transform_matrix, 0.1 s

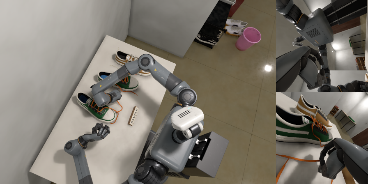R 477 -119 50, 0 0 -100, -37 -93 0, 0, tips 17 39 108, 24 51 110, 6 44 66, -13 41 58. L 413 91 207, 9 -99 -6, 86 11 -50, 3, tips 17 -32 107, 25 -61 109, 6 -44 75, -13 -40 67. Base. Camera 238 274 1452, 8 -35 -93, -86 -50 11
right matrix: 0.928 -0.371 -0.005 0.477 -0.371 -0.928 -0.003 -0.119 -0.003 0.005 -1.000 0.050; gripper: 0.000; thumb: 0.017 0.039 0.108; index: 0.024 0.051 0.110; middle: 0.006 0.044 0.066; ring: -0.013 0.041 0.058
left matrix: -0.508 0.856 0.092 0.413 0.009 0.112 -0.994 0.091 -0.861 -0.504 -0.065 0.207; gripper: 0.003; thumb: 0.017 -0.032 0.107; index: 0.025 -0.061 0.109; middle: 0.006 -0.044 0.075; ring: -0.013 -0.040 0.067
base: 0.000 0.000 0.000

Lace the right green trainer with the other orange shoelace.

right matrix: 0.941 -0.339 -0.008 0.467 -0.338 -0.939 0.067 -0.127 -0.031 -0.060 -0.998 0.081; thumb: 0.019 0.046 0.104; index: 0.024 0.044 0.105; middle: 0.006 0.045 0.064; ring: -0.013 0.041 0.057
left matrix: -0.508 0.857 0.092 0.413 0.010 0.112 -0.994 0.091 -0.861 -0.504 -0.065 0.207; gripper: 0.004; thumb: 0.017 -0.032 0.108; ring: -0.013 -0.040 0.066
